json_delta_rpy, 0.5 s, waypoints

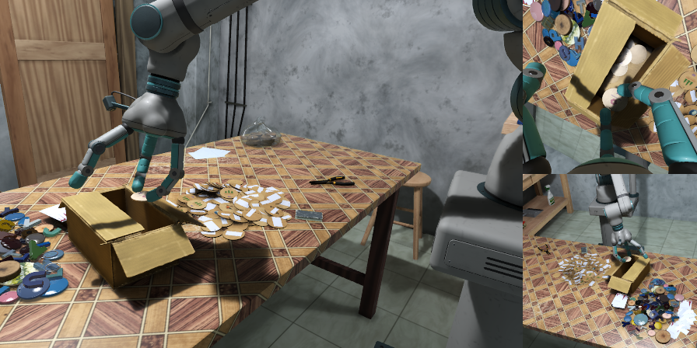R 656 301 136, 7 25 -97, -27 -93 -26, 100, tips 0 -120 168, 30 8 178, -29 6 177. Camera 136 779 412, 46 -83 -33, -86 -50 7

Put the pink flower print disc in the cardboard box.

{"arm": {"position": {"x": 3.5, "y": 9.8, "z": -23.2}, "grip": 0.47, "thumb": {"thumb_x": 0.0, "thumb_y": -3.0, "thumb_z": -1.6}, "index": {"index_x": -21.0, "index_y": -3.0, "index_z": -9.5}, "middle": {"middle_x": 21.5, "middle_y": -1.8, "middle_z": -9.4}}}
